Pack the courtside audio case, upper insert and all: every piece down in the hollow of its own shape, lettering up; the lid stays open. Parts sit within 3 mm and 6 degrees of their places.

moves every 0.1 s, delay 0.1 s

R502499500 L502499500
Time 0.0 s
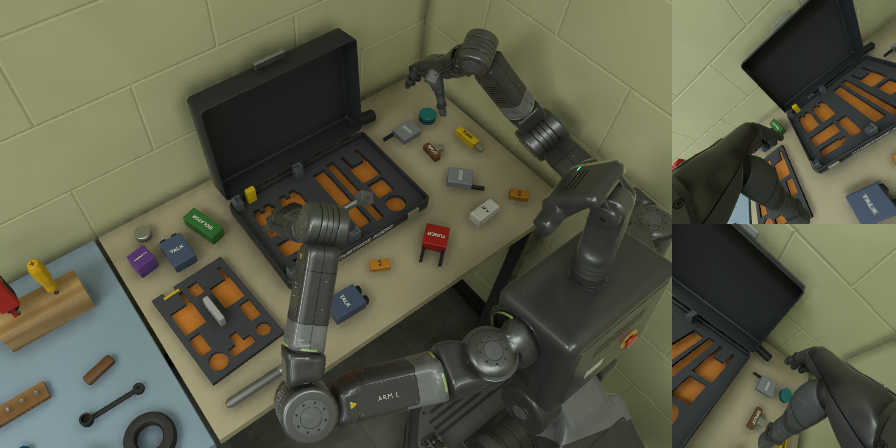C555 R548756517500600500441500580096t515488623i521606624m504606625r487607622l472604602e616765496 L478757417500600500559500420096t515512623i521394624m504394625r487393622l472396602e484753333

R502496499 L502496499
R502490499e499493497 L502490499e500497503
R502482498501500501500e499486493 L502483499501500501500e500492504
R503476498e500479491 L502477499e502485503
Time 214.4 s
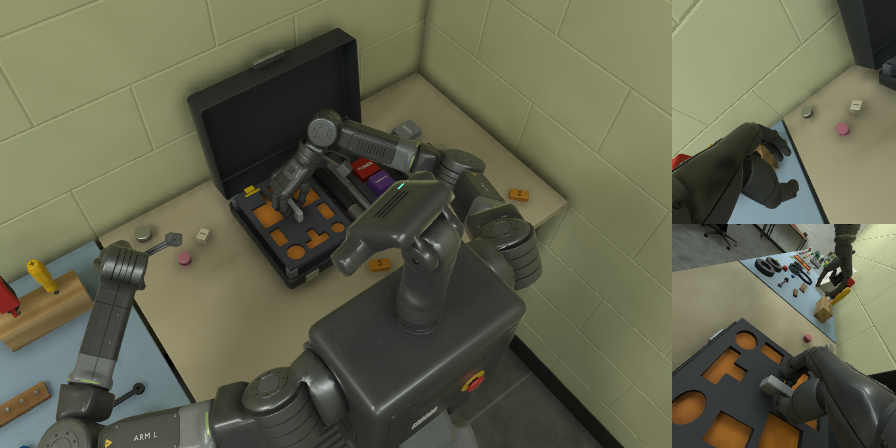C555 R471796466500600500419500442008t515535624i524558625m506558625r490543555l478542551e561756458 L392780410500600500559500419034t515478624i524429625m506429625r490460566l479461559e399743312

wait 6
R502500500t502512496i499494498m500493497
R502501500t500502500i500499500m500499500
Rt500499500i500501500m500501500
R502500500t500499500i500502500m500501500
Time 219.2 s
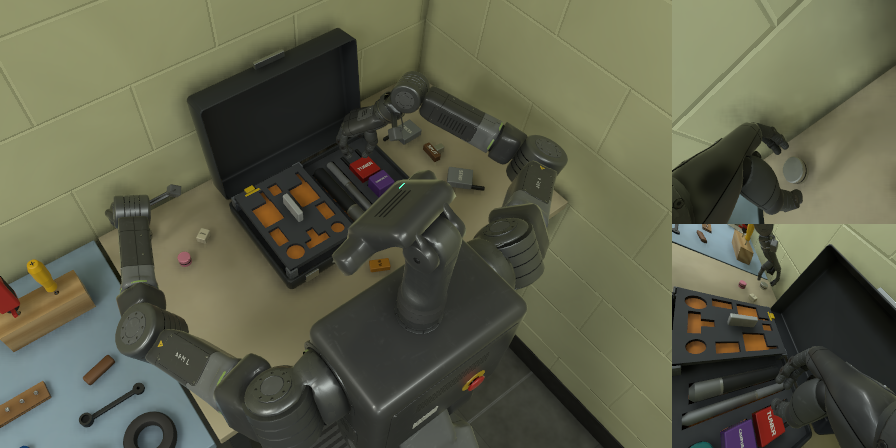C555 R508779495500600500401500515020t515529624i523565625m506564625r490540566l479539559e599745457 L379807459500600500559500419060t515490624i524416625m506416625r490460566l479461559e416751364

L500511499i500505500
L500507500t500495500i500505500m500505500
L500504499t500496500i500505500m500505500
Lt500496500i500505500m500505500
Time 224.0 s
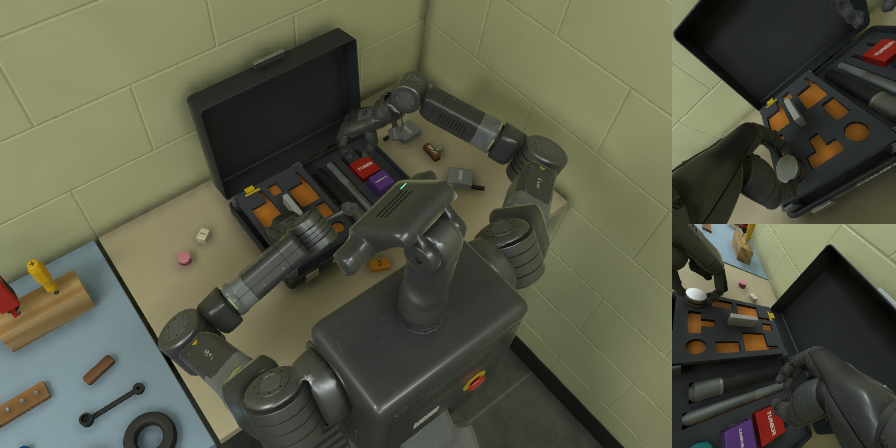C555 R508779495500600500401500515020t515529624i523565625m506564625r490540566l479539559e599746457 L473795439500600500558500419033t515477624i524430625m507429625r490457556l478459551e430766367

L500505499
L499503499
L499501498
hold
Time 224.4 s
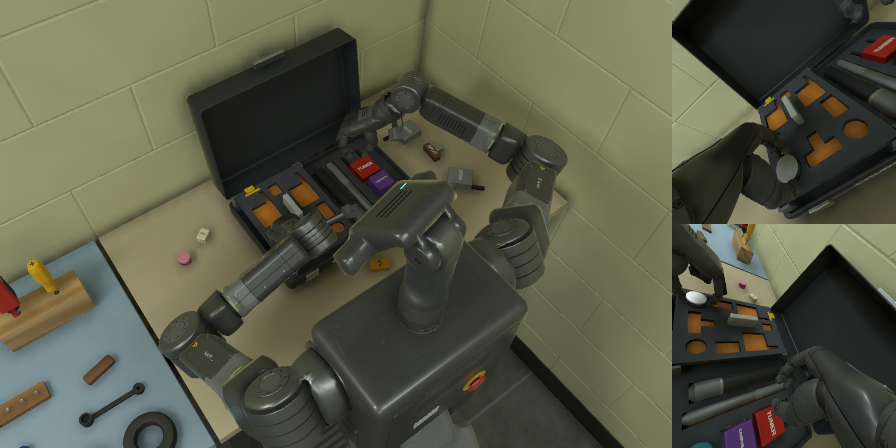C555 R508779495500600500401500515020t515529624i523565625m506564625r490540566l479539559e599746457 L473797439500600500558500419033t515477624i524430625m507429625r490457556l478459551e430767366

hold
L500500499t501485497i499508498m499507498
Lt500494499i500503499m500503499
Lt500501500i500499500m500499500
Lt500501500
L500499499t500501500i500498500m500498500
L500497498t500502500i500498500m500498500
L500491498t500503500i500497500m500497500
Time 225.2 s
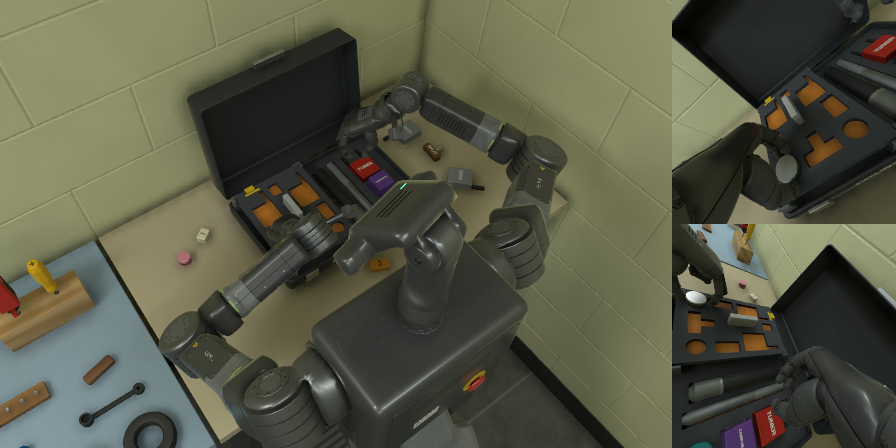C555 R508779495500600500401500515020t515529624i523565625m506564625r490540566l479539559e599746457 L473797439500600500558500419038t515480624i524427625m506427625r490457556l478459551e430767367

L499487499t500502500r500500501
L500487499i500498500m500498500r500503503l500501501
L500490499t500501500i500498500r500502506l500502505
L500494499r500501504l500501504
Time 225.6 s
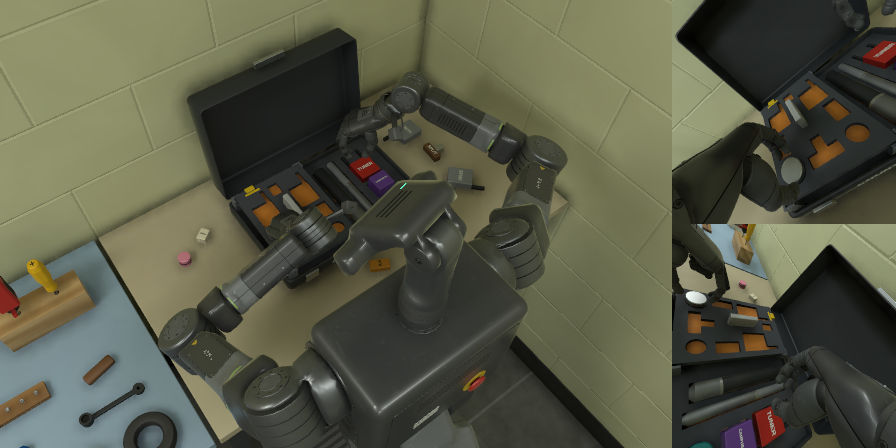C555 R508779495500600500401500515020t515529624i523565625m506564625r490540566l479539559e599746457 L473792439500600500558500419043t515482624i524424625m506424625r490460559l478460552e430766368

Lr500500503l501501506
Lr500500502
Lr500500502l501501504
L500499498r500500502l500500502
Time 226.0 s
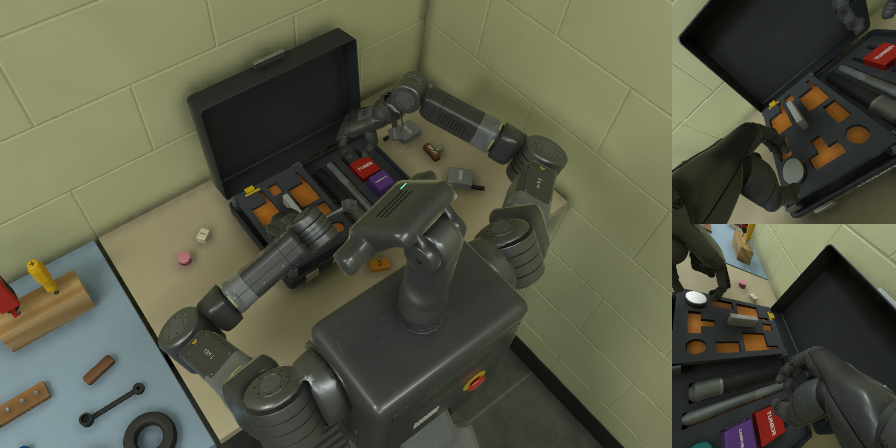C555 R508779495500600500401500515020t515529624i523565625m506564625r490540566l479539559e599746457 L473792439500600500558500419044t515483624i524424625m506424625r490460563l479461559e430766368

L498497498500501500500t500503500i500497500m500496500r500500502
L494494499500502500500r500500502
L482490500500504500500r500500502e485490493
L465489500500507500500e473486483
L447490500500511500500
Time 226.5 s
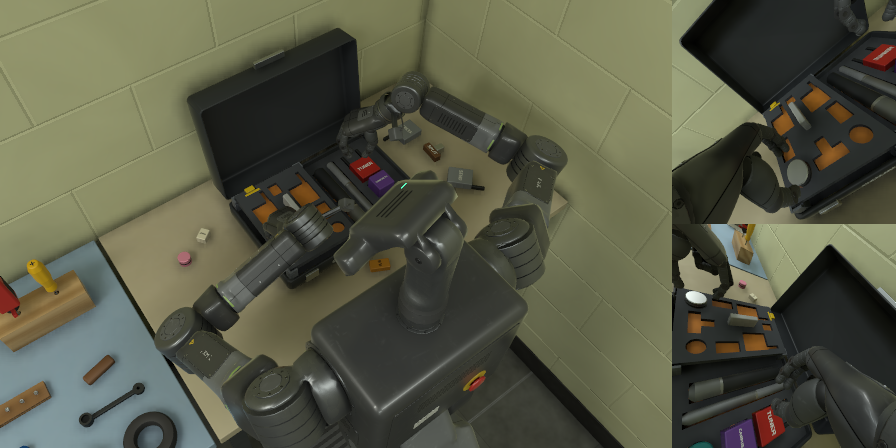C555 R509779495500600500401500515020t515529624i523565625m506564625r490540566l479539559e599746457 L470790439500600500555500417049t514485624i524421625m506420625r490460565l478461560e427764367

L437495501500514500500
L431498502501515500500
L429500501501516500500
L429507501500516500500
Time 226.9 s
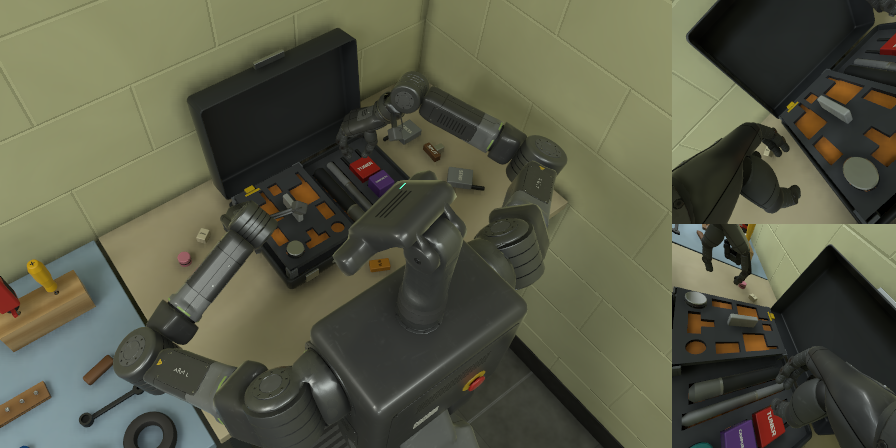C555 R508779495500600500401500515020t515529624i523565625m506564625r490540566l479539559e599746457 L446788440500600500540500408050t514485624i524421625m506420625r490460566l478461560e413758353

L430517502500515500500
L435528502500514500500e490493478
L445535501501512500500
L462534500501509500500
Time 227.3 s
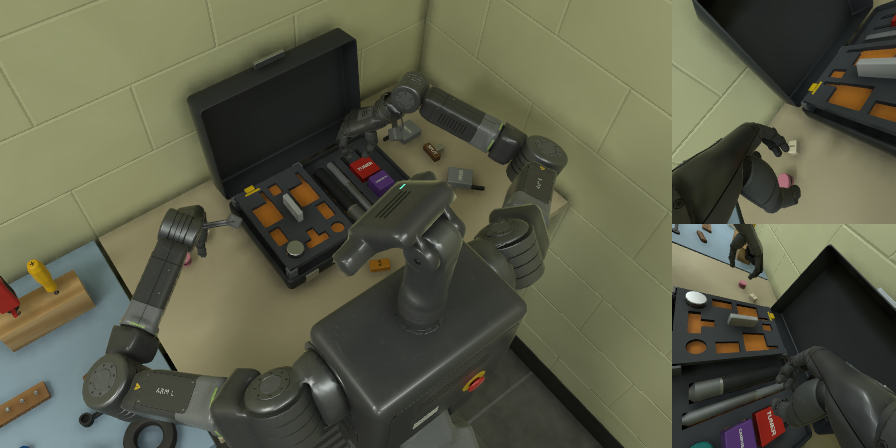C555 R508779495500600500401500515020t515529624i523565625m506564625r490540566l479539559e599745457 L414796441500600499517499401050t514485624i524421625m506420625r490460566l478461560e405753339

L480528499
L493517499500502501500
L499507499
hold
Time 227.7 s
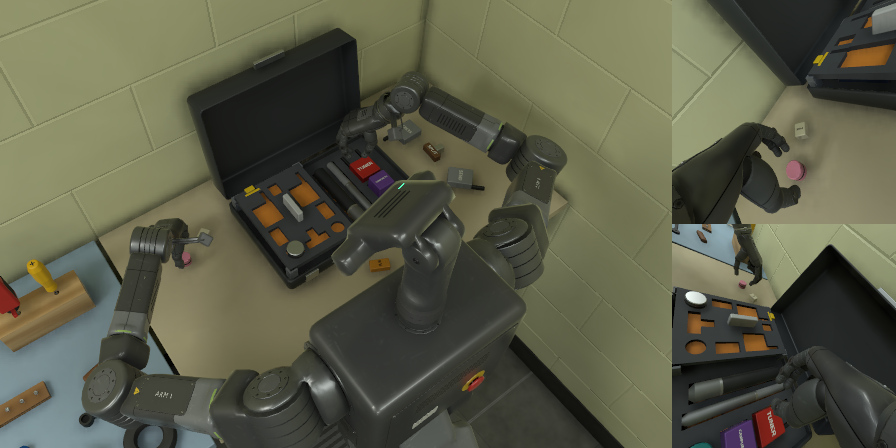C555 R508779495500600500401500515020t515529624i523565625m506564625r490540566l479539559e599745457 L406807441500600500510500401050t514485624i524421625m506420625r490460566l478461560e406755339

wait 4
L501499499
hold
hold
hold
L501504500t501494500i500505500m500504500
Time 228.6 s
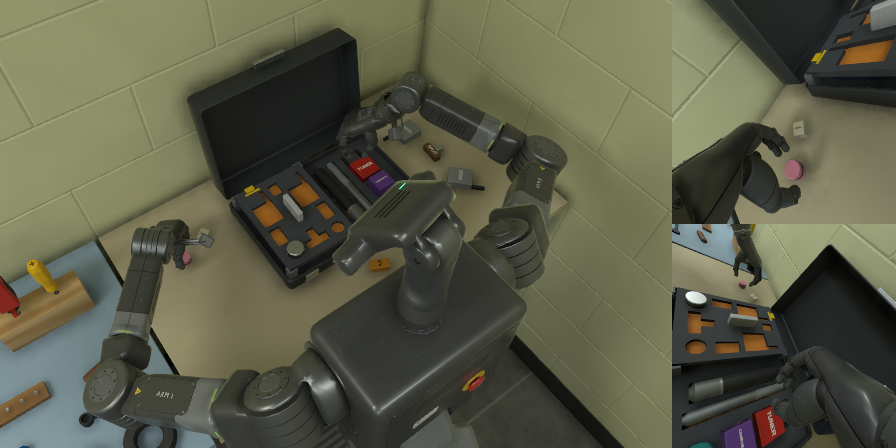C555 R508779495500600500401500515020t515529624i523565625m506564625r490540566l479539559e599745457 L406807441500600500510500401050t514485624i524421625m506420625r490460566l478461560e406755339

L501509500
L501511499i500505500m500504500
L500507499501500499500t500496500i500504500m500504500
L501503499i500504500m500504500
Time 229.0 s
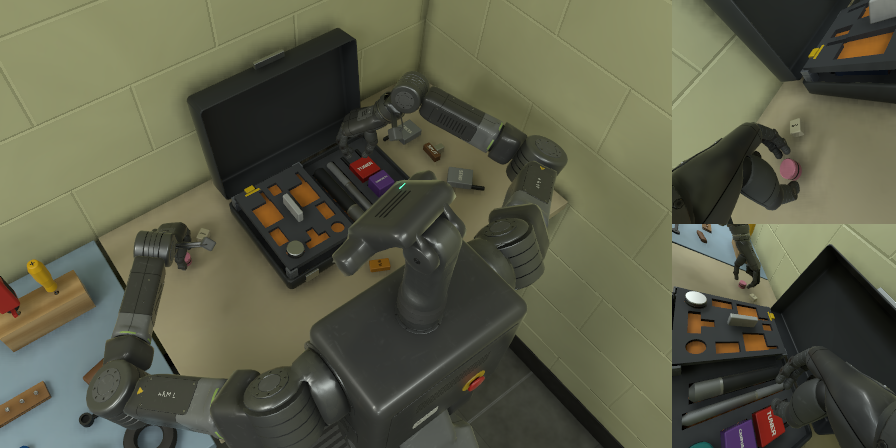C555 R508779495500600500401500515020t515529624i523565625m506564625r490540566l479539559e599745457 L407811441500600500510500401038t515479624i524427625m506425625r490460566l478461560e407757339

Lt500497500i500504500m500504500
Lt500497500i500504500m500504500
Lt500497500i500504500m500504500
Lt500497500i500504500m500504500
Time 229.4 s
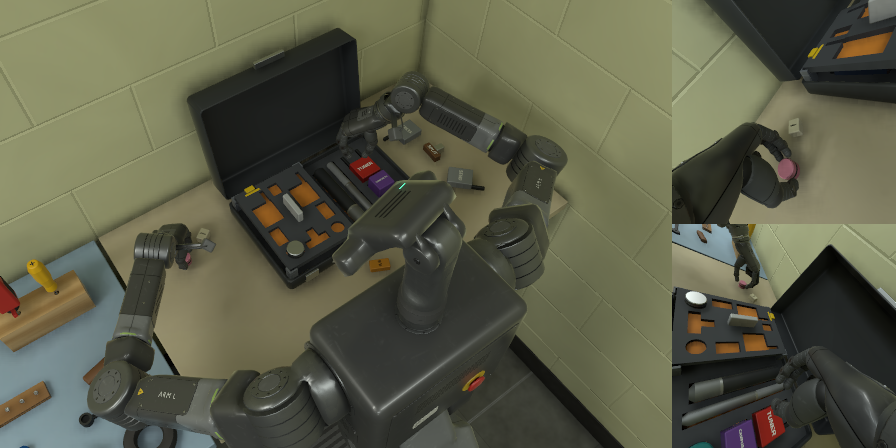C555 R508779495500600500401500515020t515529624i523565625m506564625r490540566l479539559e599745457 L407811441501600500510500401030t515476624i524432625m506430625r490460566l478461560e407757339

Lt500496500i500504500m500504500
Li500504500m500504500
Lt500501500i500504500m500499500
Lt500497500i500501500m500501500
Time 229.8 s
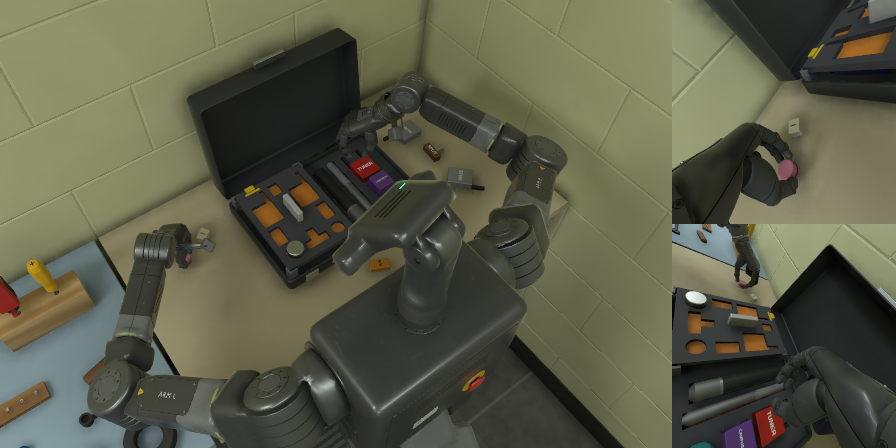C555 R508779495500600500401500515020t515529624i523565625m506564625r490540566l479539559e599745457 L407811441501600500510500401025t515475625i524436625m506433625r490460566l478461560e407757339

Lt500488497i499503499m500504498r500500498l501500498
Lt501484496i499504498m500507498r500500497
Lt501490498i499503499m500504499r500500497l501500497
Lt501490497i499505498m500506498r500500497
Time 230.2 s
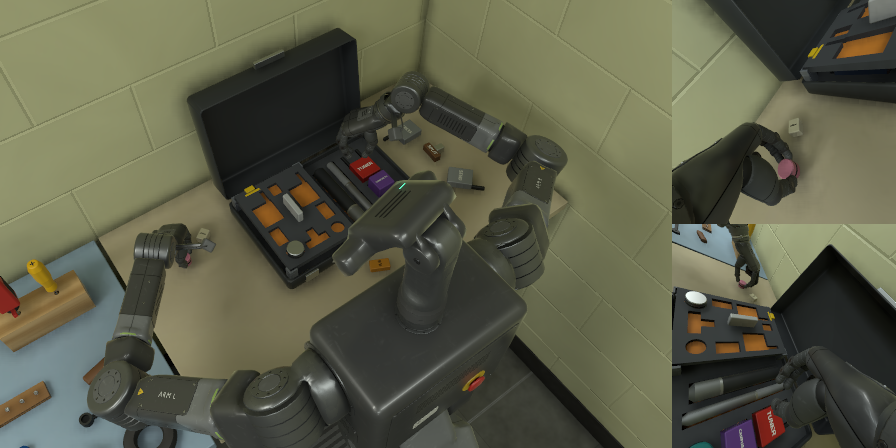C555 R508779495500600500401500515020t515529624i523565625m506564625r490540566l479539559e599745457 L407811441501600500510500401023t515472624i524436625m507433625r490460563l479461557e407757339

L500499499t501488497i499506499m499507498r500500497l501500497
Lr500500497
Lr500500497l500500498
Lr500499497l500500498
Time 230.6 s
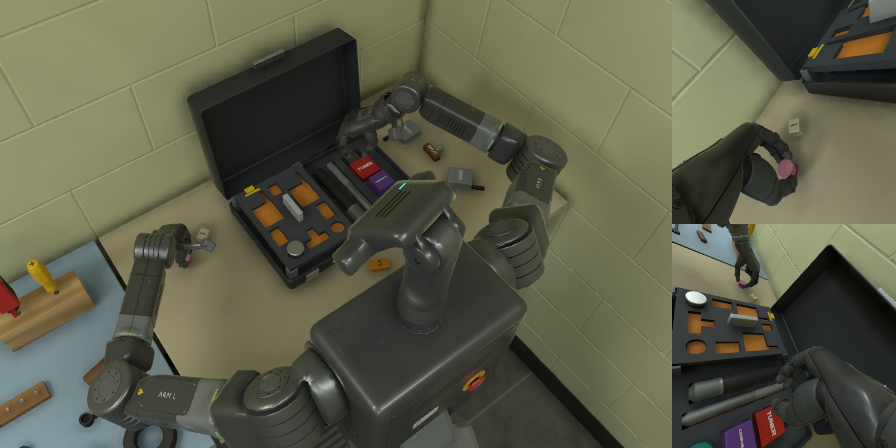C555 R508779495500600500401500515020t515529624i523565625m506564625r490540566l479539559e599745457 L407811441501600500510500401023t515472624i524436625m506433625r490460560l479461554e407757339

hold
L500498499r500499498l500499498
L501491499
L505482500500501500500
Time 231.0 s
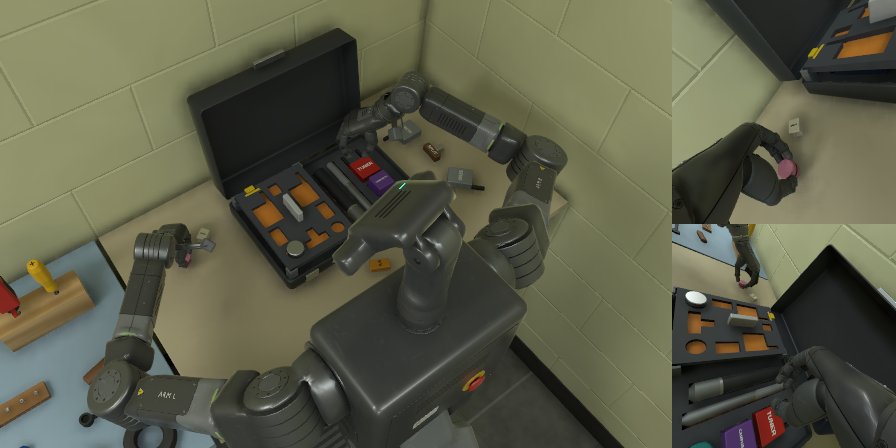C555 R508779495500600500401500515020t515529624i523565625m506564625r490540566l479539559e599745457 L407810441501600500510500401023t515472624i524436625m506433625r490459557l479460552e407757339

L516470502500503500500r499499499l500499499
L530461504500506500500
L548456506500508501500
L561458508500510501500r500498499l500499500e501488522
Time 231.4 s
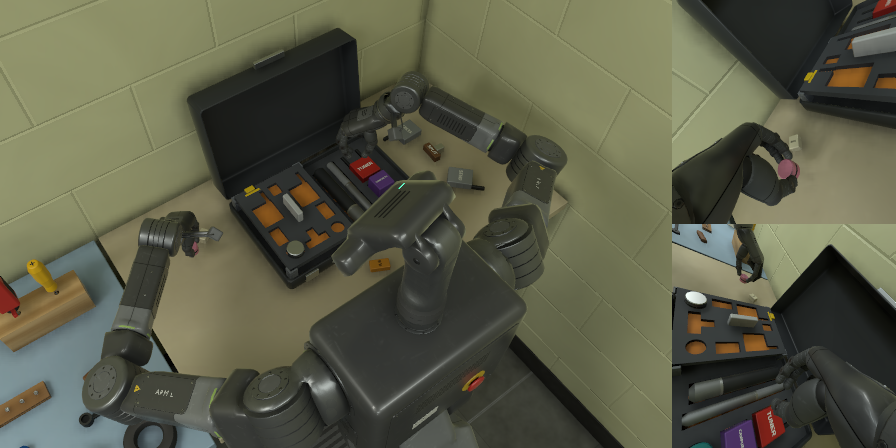C555 R508779495500600500401500515020t515529624i523565625m506564625r490540566l479539559e599745457 L418796443500600500503500400023t515472624i524436625m506433625r490458556l478459551e406753342

L569467509500512500500
L569478510499512500500t501486496i499507498m500507497
L570489509499512500500t500488497i499506498m500506498
L568496509500512500500
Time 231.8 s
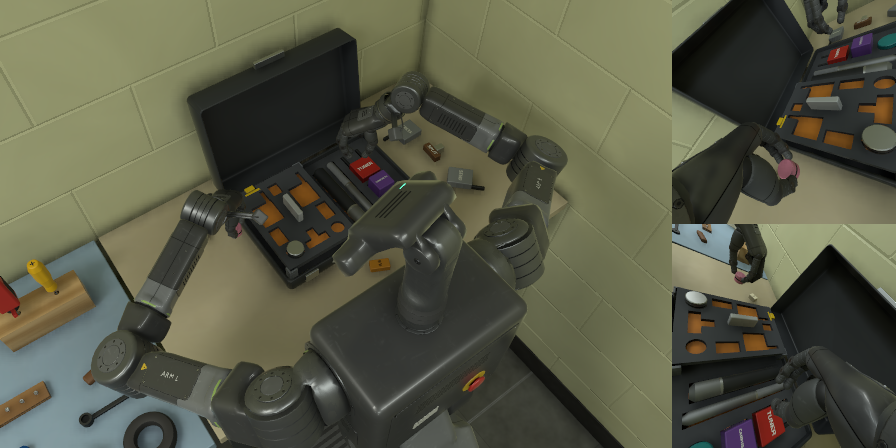C555 R508779495500600500401500515020t515529624i523565625m506564625r490540566l479539559e599746457 L447786448499600500487500401023t515472624i523436625m506433625r490457556l478458551e410751354

L569499509500512499500i499505498
L569499509500512499500t501488497
L569499509500512500500e529501536
L567501509500511500500e531500534
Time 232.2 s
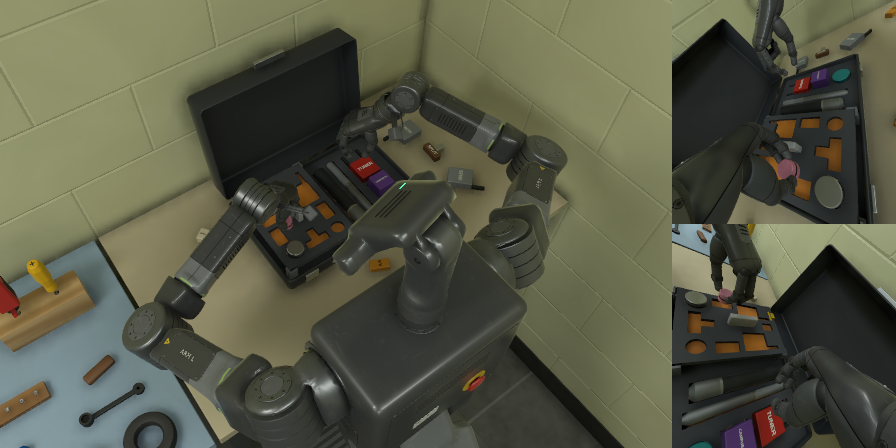C555 R508779495500600500401500515020t515529624i523565625m506564625r490540566l479539559e599745457 L475786452500600499470499405023t515472624i523436625m506433625r490457556l478458551e421753368

L559505508501510500500
L549510506501508500500
L530511503500505499500t501487497m500507498
L516509500500503499500t501488497m500506498
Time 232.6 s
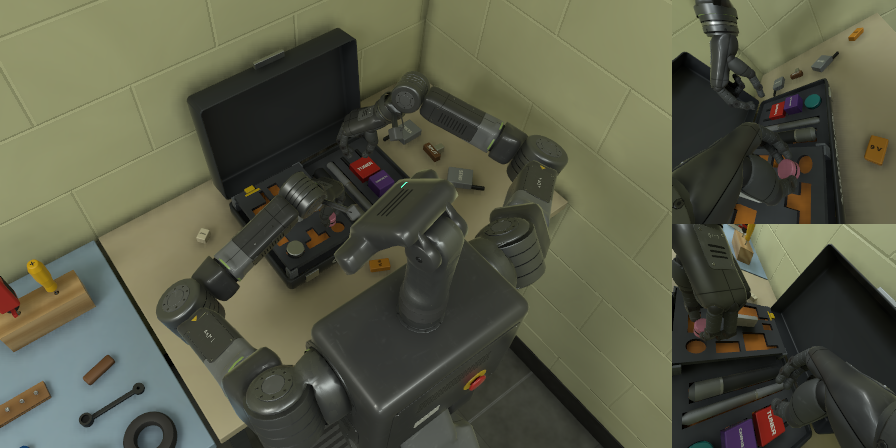C555 R509779495500600500401500515020t515529624i523565625m506564625r490540566l479539559e599745457 L496790455500600499459499409023t515472624i523436625m506433625r490457556l478458551e432755378

L505505499t501487496m500507497
Lt500488497m500506498
hold
hold
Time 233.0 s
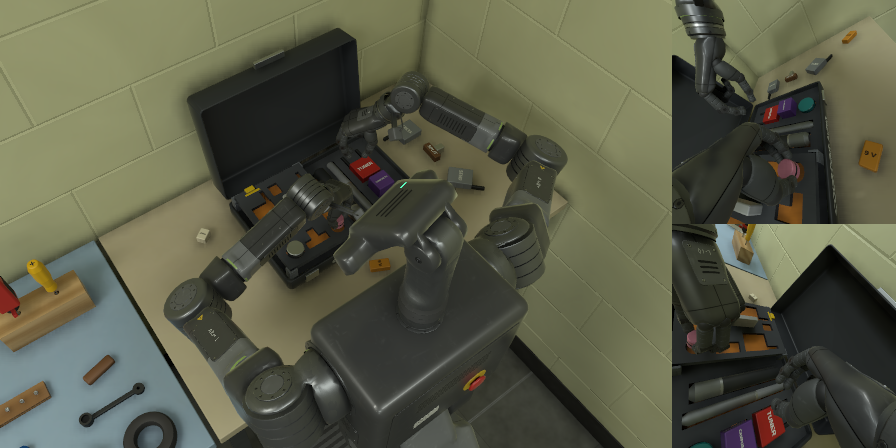C555 R508779495500600500401500515020t515529624i523565625m506564625r490540566l479539559e599745457 L497792456500600500458500409023t515472624i523436625m506433625r490457556l478458551e433756378

hold
hold
L498498498
hold
hold
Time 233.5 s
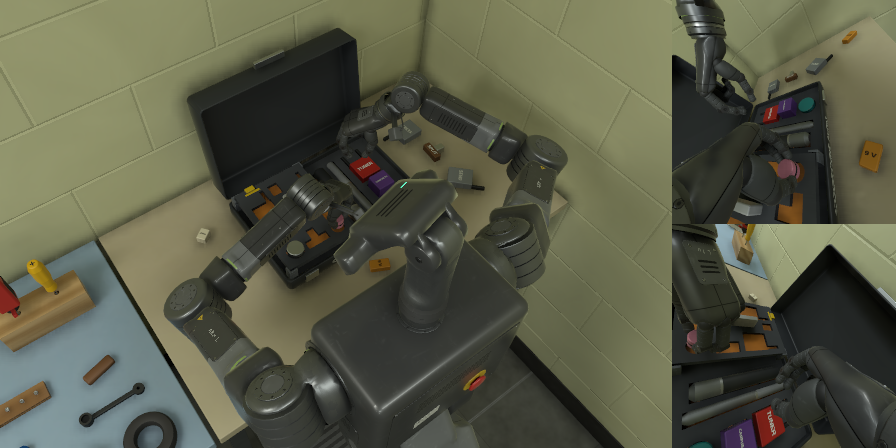C555 R508779495500600500401500515020t515529624i523565625m506564625r490540566l479539559e599745457 L497791456500600500458500409023t515472624i523436625m506433625r490457556l478458551e432756378

hold
L500502499
L501505499
hold
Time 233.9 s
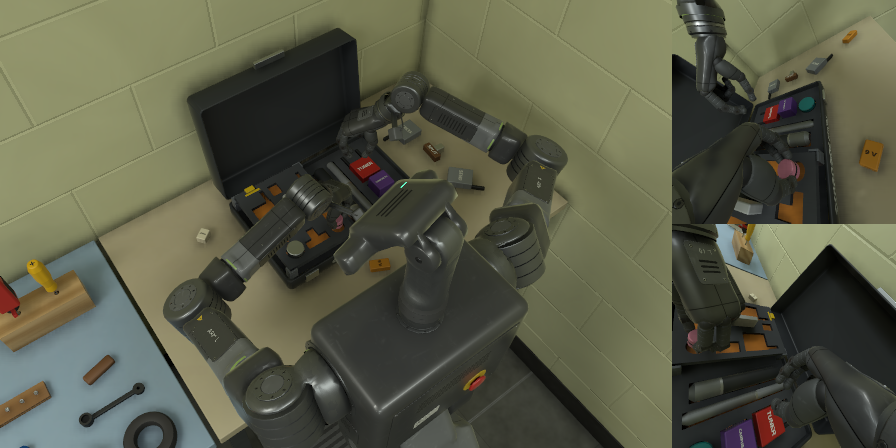C555 R508779495500600500401500515020t515529624i523565625m506564625r490540566l479539559e599745457 L497793456500600500458500409023t515472624i523436625m506433625r490457556l478458551e433757377

hold
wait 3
L500500499
L501502499
L502504499
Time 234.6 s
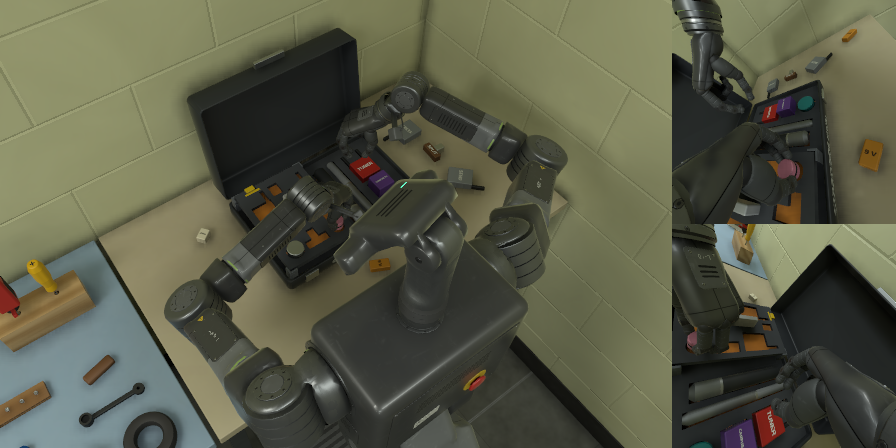C555 R508779495500600500401500515020t515529624i523565625m506564625r490540566l479539559e599745457 L497793456500600500458500409023t515472624i523436625m506433625r490457556l478458551e433757377

L501504499
L500503499
L499503498
L499503498
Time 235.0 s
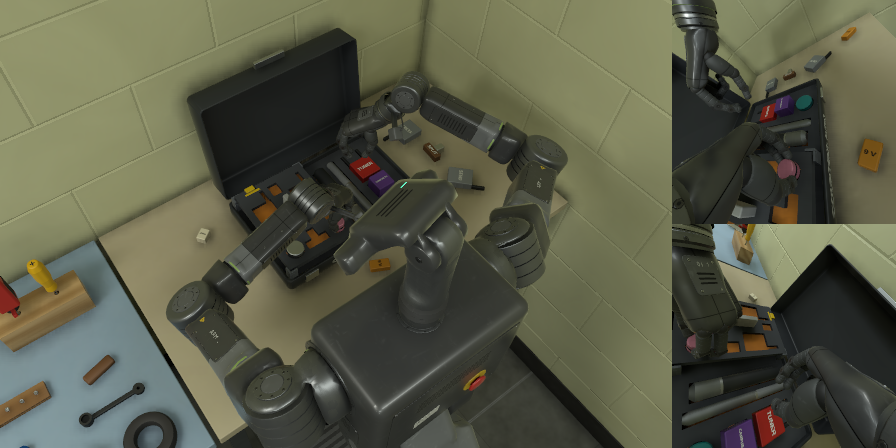C555 R508779495500600500401500515020t515529624i523565625m506564625r490540566l479539559e599745457 L498795456500600500458500409023t515472624i523436625m506433625r490457556l478458551e433758377

L500503498
L500502499
L500501499
hold
